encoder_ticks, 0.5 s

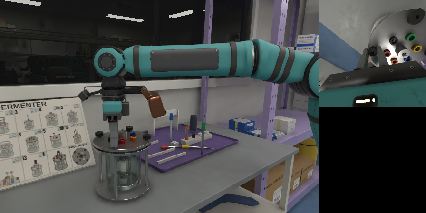R joints -48 17 76 1 89 168, 571 567 994, -3 0 -100, 86 -51 -2, 24. Base. Camera 18 842 1212, 77 -61 -19, -62 -78 2
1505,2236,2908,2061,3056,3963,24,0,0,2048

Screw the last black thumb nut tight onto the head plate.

1506,2237,2906,2063,3060,3731,35,0,0,2048
